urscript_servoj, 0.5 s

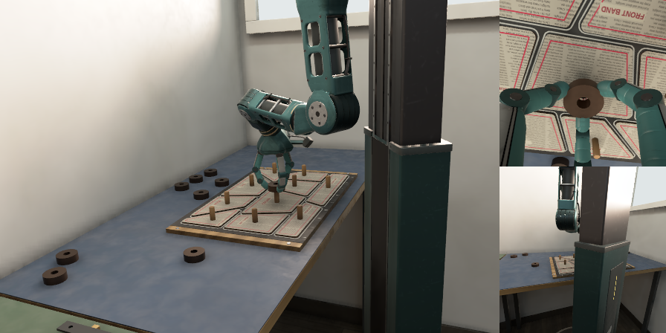R joints 56 -14 111 -40 -91 -98, 146 -222 890, 0 0 -100, 77 64 0, 39, tips 0 -27 152, 24 14 152, -25 14 152. Torso joints 831. Base. Camera 287 990 1287, -6 -96 -27, -100 8 -6
servoj([0.9695, -0.2492, 1.9306, -0.6965, -1.5967, -1.7121])
rq_move(188)
set_thumb([0.000, -0.027, 0.152])
set_index([0.024, 0.014, 0.152])
set_middle([-0.025, 0.014, 0.152])
set_torso([0.831])
set_base([0.000, 0.000, 0.0000])

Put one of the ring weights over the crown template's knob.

servoj([0.9701, -0.2420, 1.7976, -0.6985, -1.4993, -1.6318])
rq_move(214)
set_thumb([0.000, 0.001, 0.139])
set_index([-0.009, -0.005, 0.131])
set_middle([0.008, -0.005, 0.132])
set_base([0.000, 0.000, -0.0001])
